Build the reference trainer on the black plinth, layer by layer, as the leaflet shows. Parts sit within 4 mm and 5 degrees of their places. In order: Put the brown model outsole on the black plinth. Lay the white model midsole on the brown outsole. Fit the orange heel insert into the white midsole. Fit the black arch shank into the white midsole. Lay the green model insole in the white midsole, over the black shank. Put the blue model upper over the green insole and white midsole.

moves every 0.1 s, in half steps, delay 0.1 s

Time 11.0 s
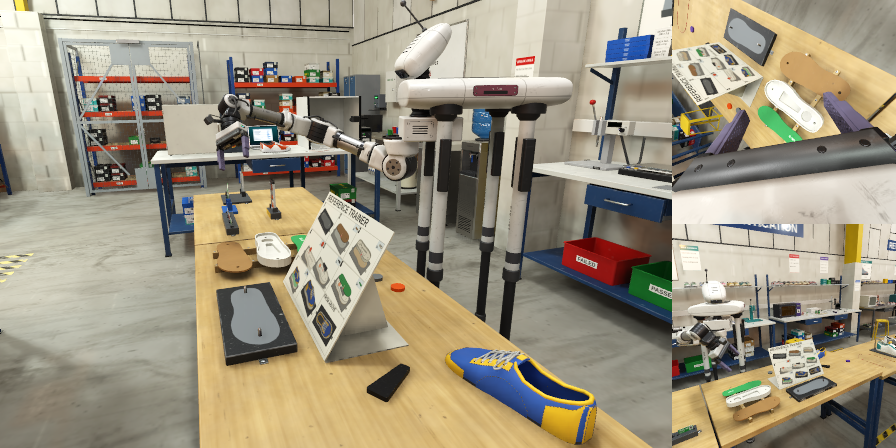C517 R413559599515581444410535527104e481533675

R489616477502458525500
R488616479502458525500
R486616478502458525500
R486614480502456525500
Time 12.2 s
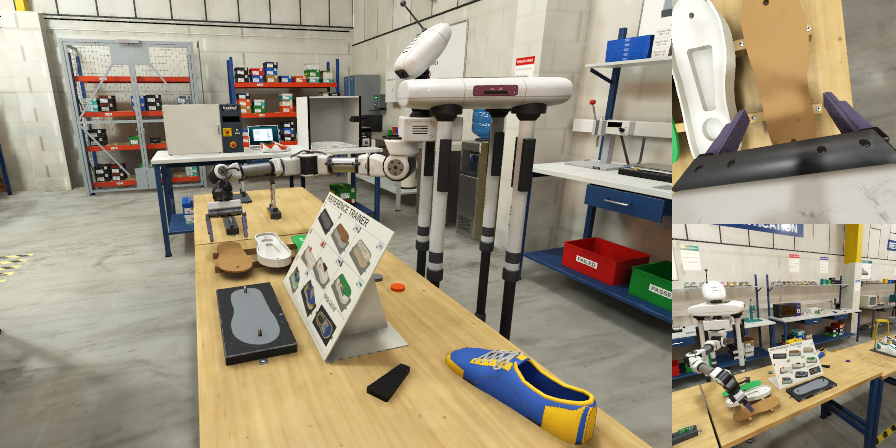C517 R407614588517589457407500462104e472561664

R500502500500500500500
hold
hold
hold
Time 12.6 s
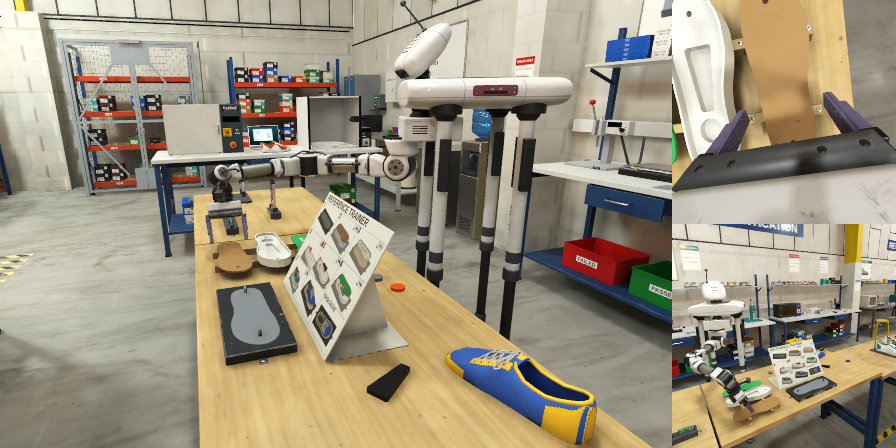C517 R407614588517589457407500462104e472561664

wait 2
R501506494
R505514489e500500498
R508526483
R508530481
R508532481
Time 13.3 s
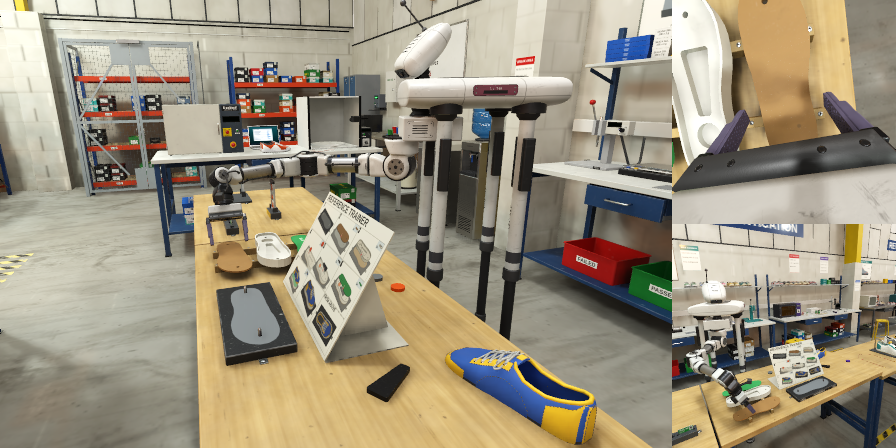C517 R408618586517589457407500462104e472563663

R506526485
R504518491
R501510494
R500506498
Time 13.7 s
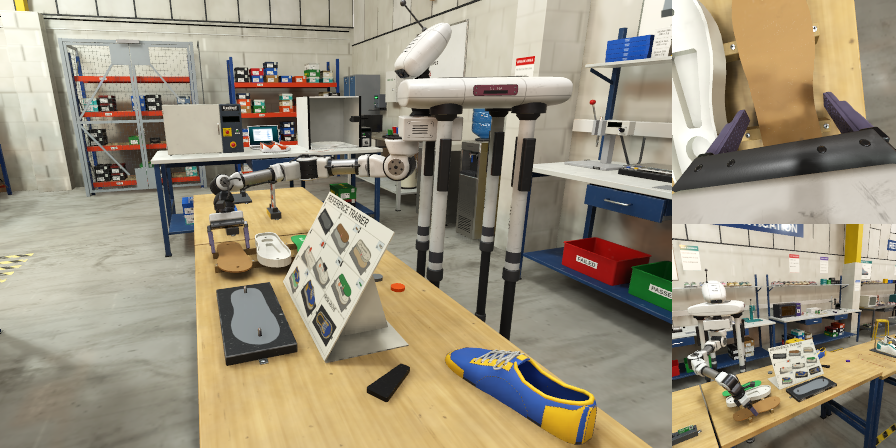C517 R409622583517589457407500462104e472565662

R500502500
hold
R500500500500500500469
R500500500
hold
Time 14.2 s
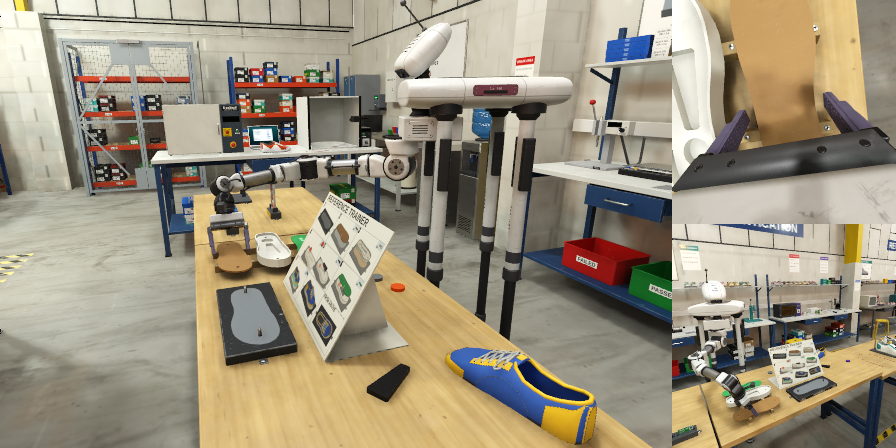C517 R409623583517589457407500462104e472565662

hold
hold
hold
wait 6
R502492498
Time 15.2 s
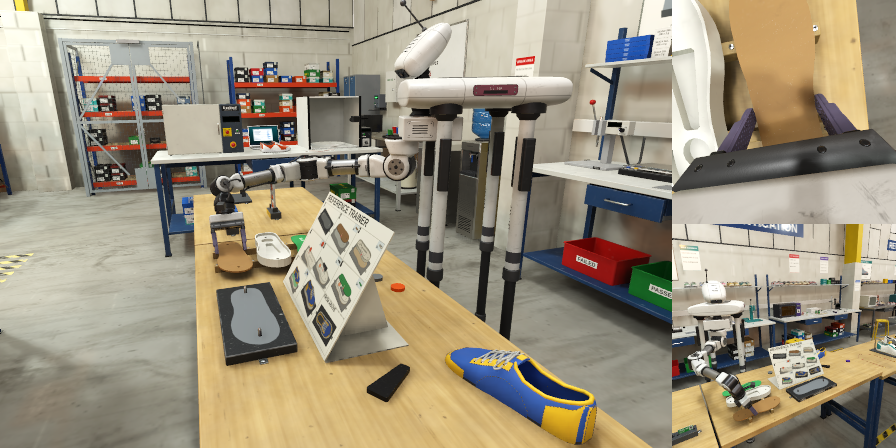C517 R409623583517589457407500462082e472565662

R503482497
R505468489
R508462475
R517464444
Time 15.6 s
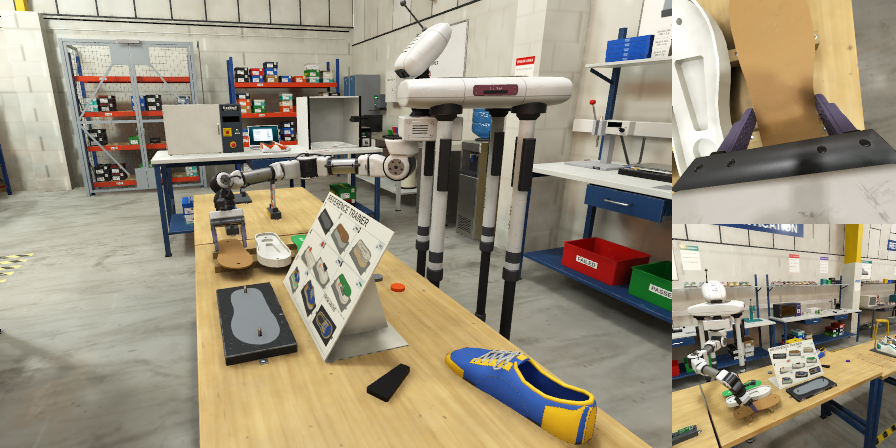C517 R411618580517589458407500462082e471562662

R527474416
R535486399500502500500
R536494395
R536498395
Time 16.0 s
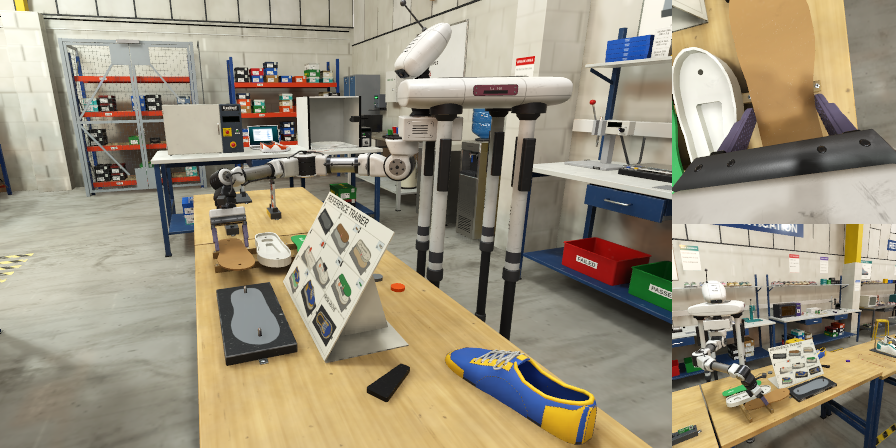C517 R418614558517589458407500463082e469560652

R536500395
R538500396498502500500
R538498396
R538496396
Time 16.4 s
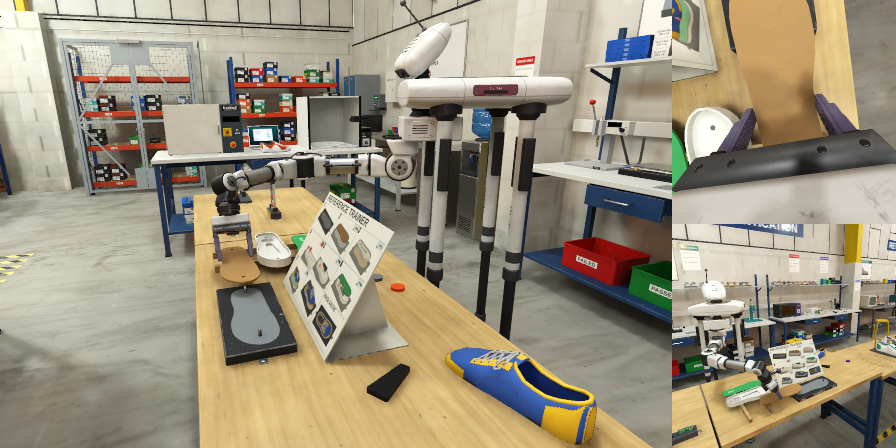C517 R425614539517589457407500464082e468560638

R538496396
R540496396
R540494396500502500500
R540492396
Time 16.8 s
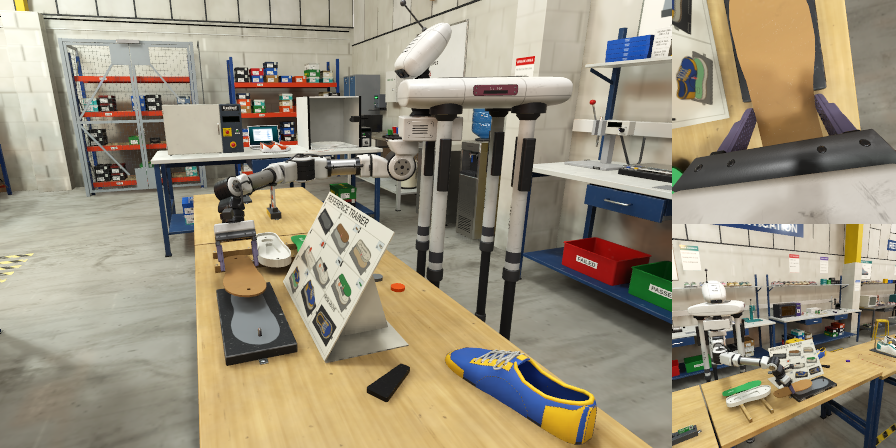C517 R434613515517589457406501465082e469559620

R540492396
R540494396
R540498398498502502500
R536510414
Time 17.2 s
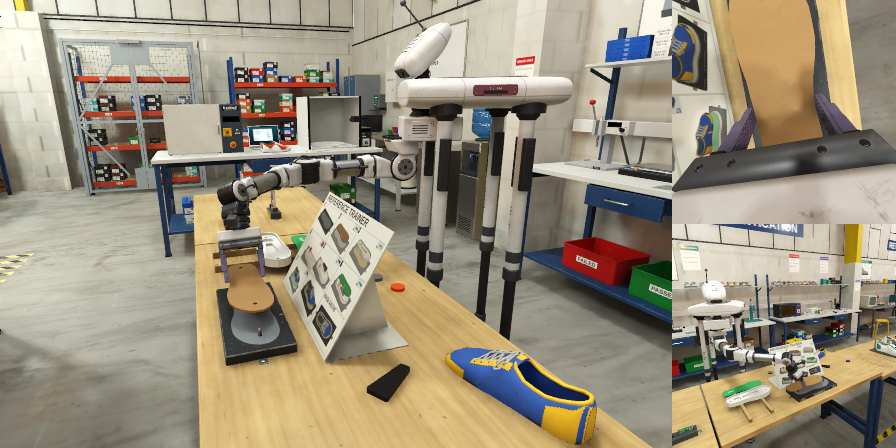C517 R443612493516589457406500465082e475559600

R527520436
R514522464500500500500
R504518484
hold
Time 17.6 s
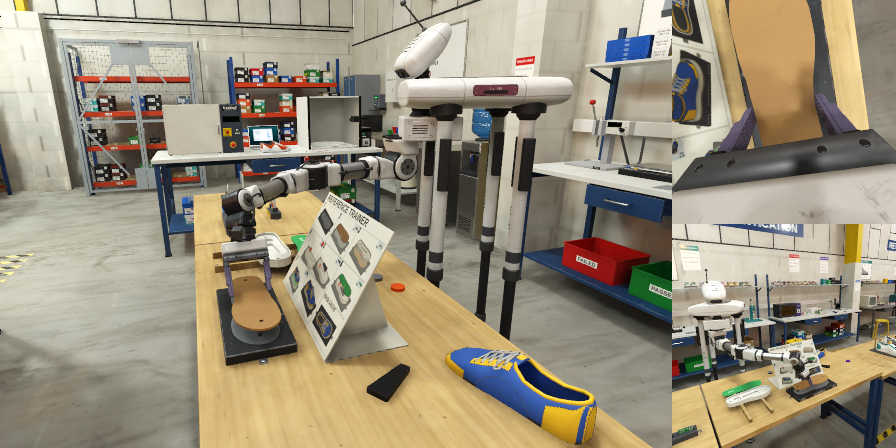C517 R446616486516589457406500466082e481561590

R500502500
hold
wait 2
R500502502
R498504502
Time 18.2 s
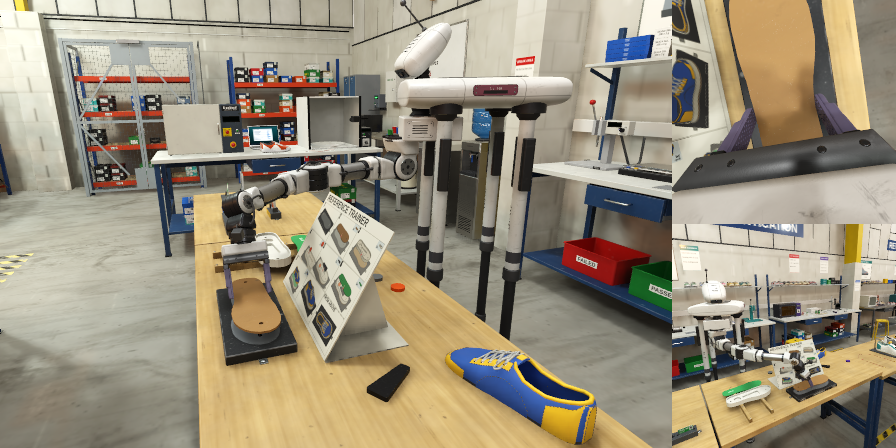C517 R446617486516589457406500465082e481561591

R496506501498502500500
R496506499
R498508502
R500508500
